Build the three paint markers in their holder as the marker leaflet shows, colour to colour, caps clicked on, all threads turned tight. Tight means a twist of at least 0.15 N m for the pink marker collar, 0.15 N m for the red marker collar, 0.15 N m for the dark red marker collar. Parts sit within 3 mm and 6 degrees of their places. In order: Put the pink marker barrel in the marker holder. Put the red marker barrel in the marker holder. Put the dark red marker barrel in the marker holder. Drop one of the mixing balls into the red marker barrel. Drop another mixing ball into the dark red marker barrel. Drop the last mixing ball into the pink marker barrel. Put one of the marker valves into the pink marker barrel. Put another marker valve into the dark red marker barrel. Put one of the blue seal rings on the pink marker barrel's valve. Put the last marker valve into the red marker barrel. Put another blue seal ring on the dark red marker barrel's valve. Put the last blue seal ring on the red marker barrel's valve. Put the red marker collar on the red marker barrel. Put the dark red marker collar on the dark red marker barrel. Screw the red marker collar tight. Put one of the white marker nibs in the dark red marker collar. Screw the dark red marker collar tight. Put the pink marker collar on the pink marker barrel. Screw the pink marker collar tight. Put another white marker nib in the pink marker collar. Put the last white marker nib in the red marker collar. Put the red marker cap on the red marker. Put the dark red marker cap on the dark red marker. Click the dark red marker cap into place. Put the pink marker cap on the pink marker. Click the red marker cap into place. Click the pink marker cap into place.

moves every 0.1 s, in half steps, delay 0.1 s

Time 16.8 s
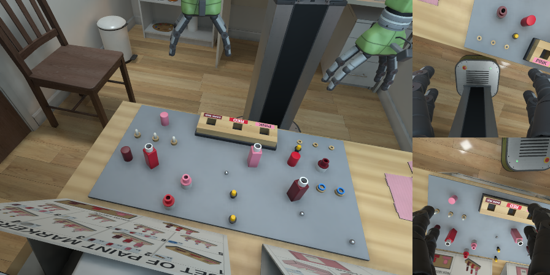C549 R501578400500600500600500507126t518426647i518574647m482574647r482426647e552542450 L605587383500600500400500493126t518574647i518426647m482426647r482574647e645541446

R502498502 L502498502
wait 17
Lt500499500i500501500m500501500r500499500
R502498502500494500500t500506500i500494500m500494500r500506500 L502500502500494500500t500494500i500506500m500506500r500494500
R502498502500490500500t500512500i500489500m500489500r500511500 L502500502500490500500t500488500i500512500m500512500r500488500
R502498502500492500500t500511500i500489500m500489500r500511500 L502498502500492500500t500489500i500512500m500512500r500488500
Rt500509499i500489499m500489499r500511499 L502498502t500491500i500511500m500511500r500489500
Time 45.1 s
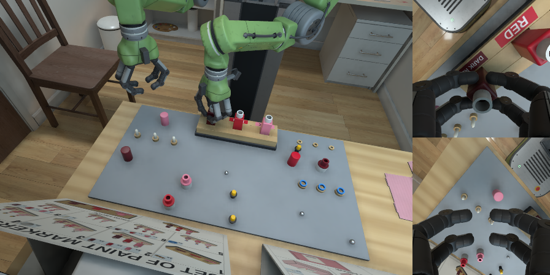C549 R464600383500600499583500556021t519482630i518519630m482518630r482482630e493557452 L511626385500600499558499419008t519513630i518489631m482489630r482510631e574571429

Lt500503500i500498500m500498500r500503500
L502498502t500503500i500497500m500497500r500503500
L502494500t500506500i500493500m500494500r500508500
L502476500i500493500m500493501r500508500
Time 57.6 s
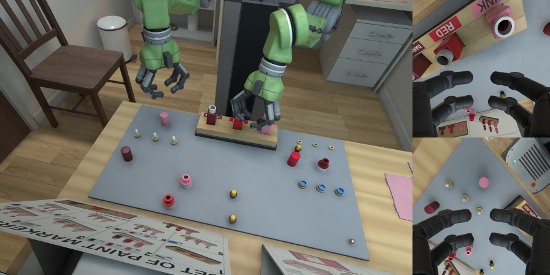C549 R477600380500600500583500556022t519481631i518519631m482518631r482482630e496558452 L539614363482596478578500437021t519519630i518482631m482482630r482518631e592573439

L587522396493460503500
L586522398493460503500
L584520398491460502500
L584520398492460500500
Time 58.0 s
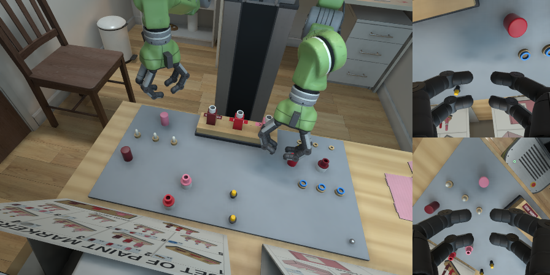C549 R477600380500600500583500556022t519481631i518519631m482518631r482482630e496558452 L556618341487595470592500461021t519519630i518482631m482482631r482518631e591573432

L585520396492460500500
L585520396492462500500
L585522396492462500500
L585520396492460500500
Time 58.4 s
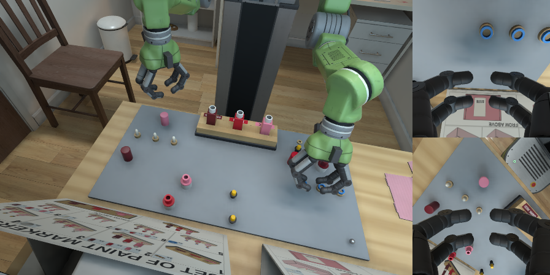C549 R477600380500600500583500556022t519481631i518519631m482518631r482482630e496558452 L574623320495593464599500487021t519519630i518482631m482482631r482519631e591572420

L583520396492460498500
L580518401492462498500
R500500502 L573520410492466498500
L551522436494474499500
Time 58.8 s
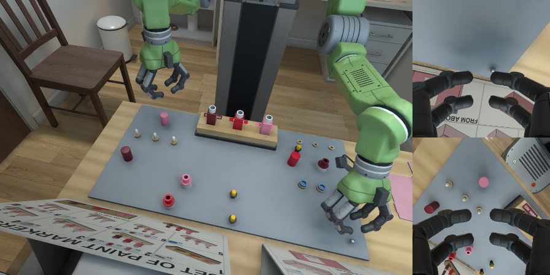C549 R477600380500600500583500556022t519481631i518519631m482518631r482482630e496558452 L591628299506591460599500514021t519519630i518482631m482482631r482519631e592567403

L529524463496484499500
L509516488
hold
L498498502
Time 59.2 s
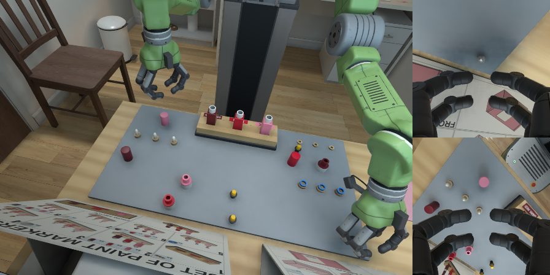C549 R477600380500600500583500556022t519481631i518519631m482518631r482482630e496559452 L597632291510591459597500524021t519519630i518482631m482482631r482519631e594561393

hold
hold
hold
L499502504
L499518506
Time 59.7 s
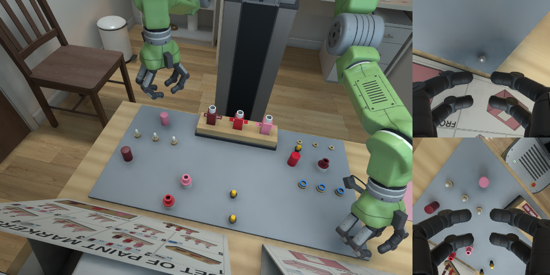C549 R477600380500600500583500556022t519481631i518519631m482518631r482482630e496559452 L597632291510591459597500524021t519519630i518482631m482482631r482519631e593561393

L498536510t500497500i500503500m500503500r500497500
L498540508t500495500i500505500m500505500r500495500
L499530504i500505500r500495500
Lt500496500i500505500m500505500r500495500
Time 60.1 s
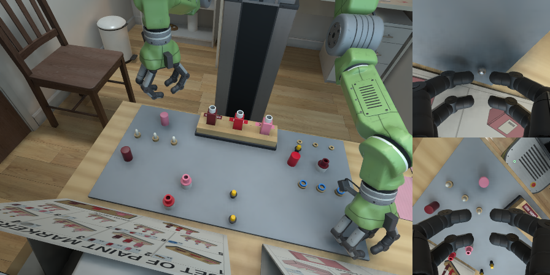C549 R477600380500600500583500556022t519481631i518519631m482518631r482482630e496559452 L596638292510591459597500524017t519516630i518484631m482484631r482516631e593562393

L502504502t500497500i500504500m500504500r500496500
hold
Lt500501500i500501499m500501499r500499499
Lt500500499i500504498m500503498r500497498
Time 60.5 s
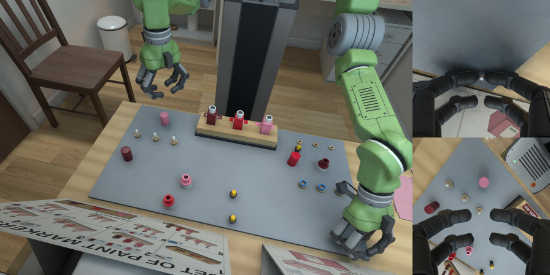C549 R477600380500600500583500556022t519481631i518519631m482518631r482482630e496559452 L596640292510591459597500524009t519513630i518488631m482489631r482511631e593561392

hold
Lt500498500i500505499m500503499r500496499
Lt500498500i500504499
L501498504
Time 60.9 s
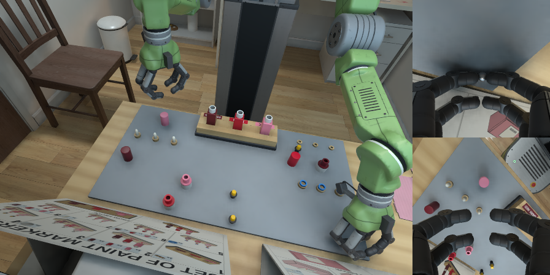C549 R477600380500600500583500556022t519481631i518519631m482518631r482482630e496559452 L596640292510591459597500524008t519513629i518489630m482491629r482509629e593561392

L498488508
L495478515500498498500
L479468540498496500500i500503499r500501500
L464466570498492500500
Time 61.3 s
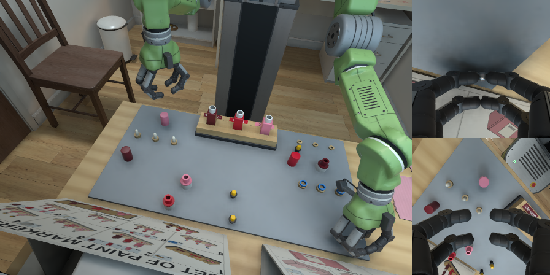C549 R477600380500600500583500556022t519481631i518519631m482518631r482482630e496559452 L596638293511591459597500524008t519513630i518489630m482492629r482507629e593563394

L450466597500490500500
L443462610500488500500
L439462616500486500500
L439462616500486500500
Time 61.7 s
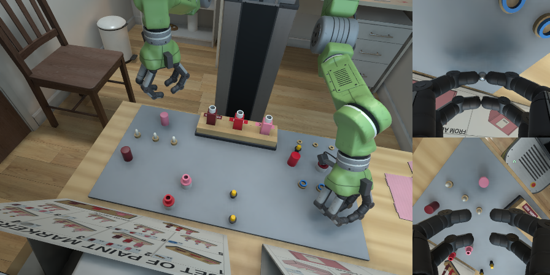C549 R477600380500600500583500556022t519481631i518519631m482518631r482482630e496558452 L587631311513590459595500530008t519513630i518489630m482492629r482508629e591571413

L439462616500488500500t500497499i500505498m500502500r500498500
L441462616502488500500
L441462616502486500500t500496499
L440462614502486500500
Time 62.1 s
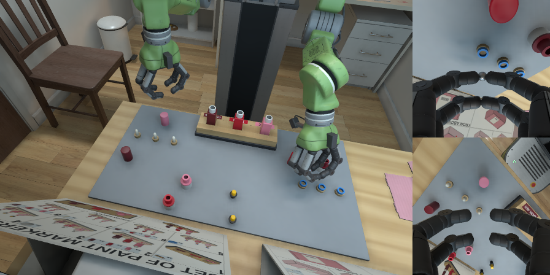C549 R477600380500600500583500556022t519481631i518519631m482518631r482482630e496559452 L575623334517590460592500539007t519513631i518489631m482493629r482507629e591575431

L439462616502486500500t500497499i500504499
L442464614500488500500t500498499i500503499m500499500r500500499
L445468607500488500500r500501500
L453474592502490500500
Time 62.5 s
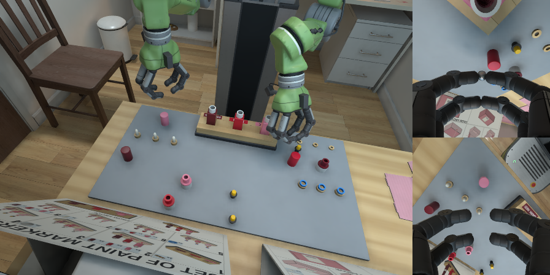C549 R477600380500600500583500556022t519481631i518519631m482518631r482482630e496559452 L563615358520590462588500547007t519512631i518489631m482493629r482507629e594575443

L468492562502492500500t500499499
L482510535i500503499m500499501
L493514513
L499506504i500502499
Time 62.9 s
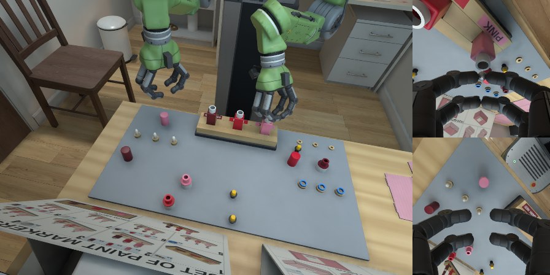C549 R477600380500600500583500556022t519481631i518519631m482518631r482482630e496559452 L556613371523590463586500552008t519513631i518489631m482492629r482508629e597574445

Lr500501501
hold
hold
hold
L500500502
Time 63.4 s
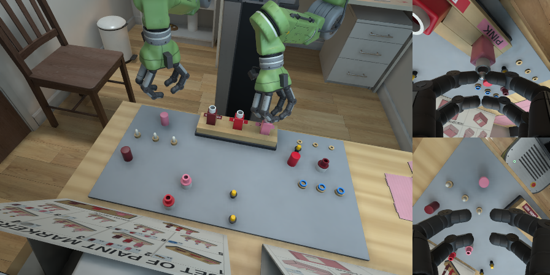C549 R477600380500600500583500556022t519481631i518519631m482518631r482482630e496559452 L555614372522590463586500552008t519513631i518489631m482492630r482509630e597574445

hold
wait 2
L502500502t500499500i500501499
L503502503502500502500t500499500i500501500
Lt500501500i500499500m500499500r500501500
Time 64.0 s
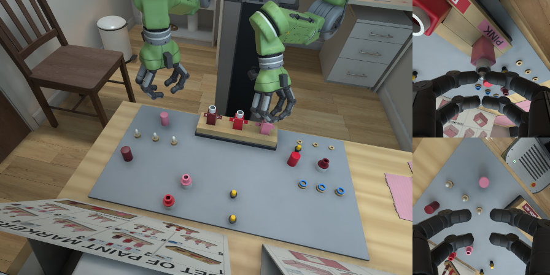C549 R477600380500600500583500556022t519481631i518519631m482518631r482482630e496559452 L555614372522590463586500552008t519513631i518489631m482492630r482509630e597574445

Lt500502500i500498500m500498500r500502500
Lt500503500i500497500m500497500r500503500
L500496502t500500499i500500499m500499500r500501500
L502486502500502500500t500504499i500495499m500493500r500506500
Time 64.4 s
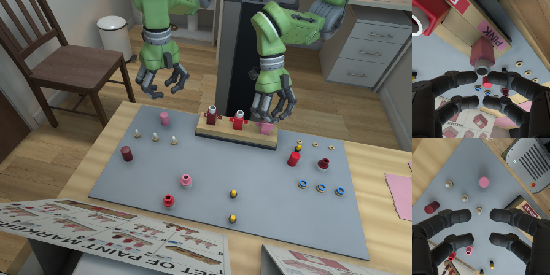C549 R477600380500600500583500556022t519481631i518519631m482518631r482482630e496559452 L556615372522591464586500552013t519515631i518487632m482490630r482511630e597574446

L503474503500508500500t500504499i500494499m500492500r500508500
L508478502502524500500
L512492501504546501500i500497500
L521506499508570502500
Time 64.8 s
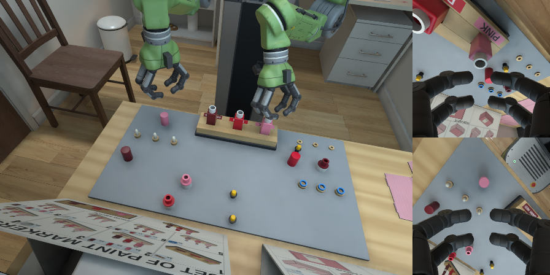C549 R477600380500600500583500556022t519481631i518519631m482518631r482482630e496559452 L556611372517591463591500541022t519519630i518481631m482482630r482518630e598573447

L527512500510586502500
L527514498510594502500
L527516498508598500500
L525516497509598498500
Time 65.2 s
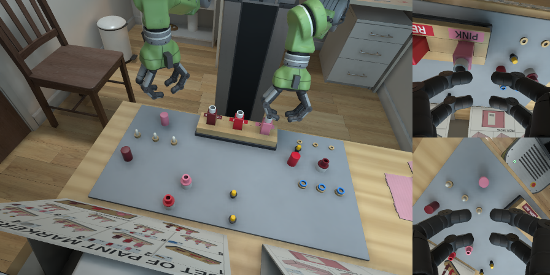C549 R477600380500600500583500556022t519481631i518519631m482518631r482482630e496559452 L560614371493594466598500481022t519519630i518481631m482482630r482519630e603573456

L523516497507598495500
L524514495508598494500
L524514495506598491500
L524514495504598491500
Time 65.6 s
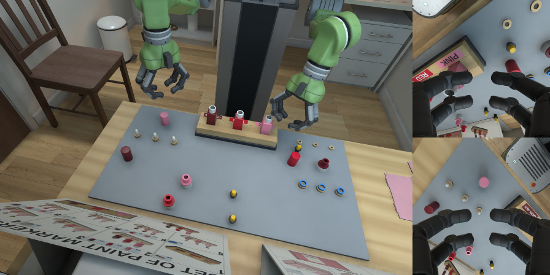C549 R477600380500600500583500556022t519481631i518519631m482518631r482482630e496559452 L565617371478596482564501423022t519519630i518481631m482481630r482519630e599572456

L523516497504598491500
L521516497502598490500
L521516497500598490500
L521514499496600489500
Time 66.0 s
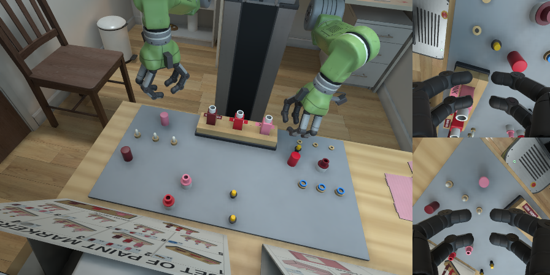C549 R477600380500600500583500556022t519481631i518519631m482518631r482482630e496559452 L569621370478598501501501400022t519519630i518481631m482481630r482519630e596571446

L521514499494600488500
L521516499494598490500
L521516499494596490500
L518516500494590492500
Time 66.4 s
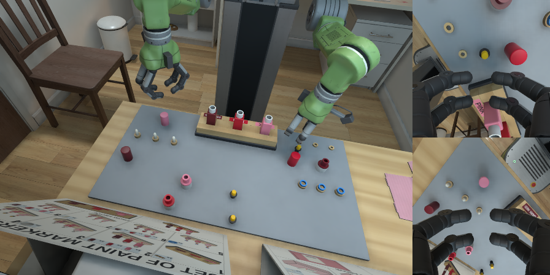C549 R477600380500600500583500556022t519481631i518519631m482518631r482482630e496559452 L574624370489599509436500423022t519519630i518481631m482481630r482519630e595568440

L516516500493578494500
L512520501494554499500
L506522501496530499500
L502516502
